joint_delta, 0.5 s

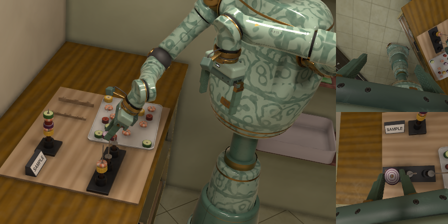R joints 34 18 -49 91 47 -118 -61, 495 -176 227, 40 -29 -87, -58 -81 0, 34. L joints 128 43 -112 104 151 -107 90, 410 211 560, 0 0 -100, 0 -100 0, 110. Torso joints 600. Base. Camera 1271 1033 1254, -54 -64 -54, -80 58 12

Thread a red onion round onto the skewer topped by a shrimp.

R539467483417477553478495 L499501500499500500499500 B500500500
